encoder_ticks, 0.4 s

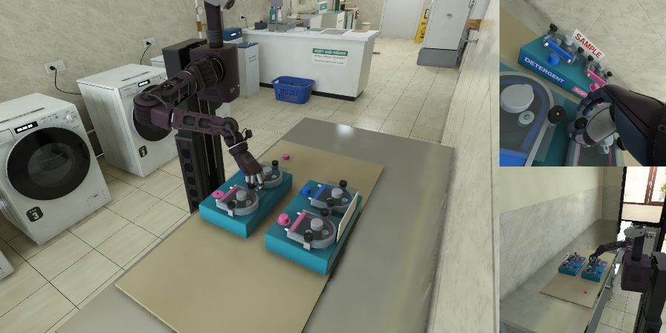R joints 108 99 -123 117 49 -54 58, 395 -442 112, 0 0 -100, 91 -42 0, 31, tips 12 17 104, 20 61 105, 5 61 105, -9 34 55, -18 33 50. Torso joints 741. Base. Camera 718 -1153 691, -36 76 -55, 92 40 -5
3281,3172,647,3378,2605,1432,2707,31,12,17,104,20,61,105,5,61,105,-9,34,55,-18,33,50,741,0,0,2048

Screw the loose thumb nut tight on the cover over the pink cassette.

3278,3188,653,3384,2608,1431,2695,30,13,18,104,20,61,105,6,61,105,-9,34,55,-17,33,49,741,0,0,2048
